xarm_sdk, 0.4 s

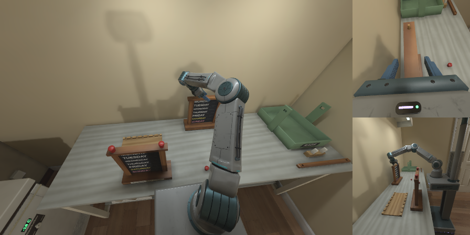R 672 -177 307, -2 -74 -67, -100 3 -1, 66. Base. Camera 4 139 800, 70 -10 -71, -14 -99 0
arm.set_servo_cartesian([672.4, -176.7, 306.5, -179.2, -48.0, -92.3])
arm.set_gripper_position(510)
base.move(0.0, 0.0, 0.0)

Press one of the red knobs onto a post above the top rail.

arm.set_servo_cartesian([671.5, -168.6, 314.5, -179.0, -47.9, -92.5])
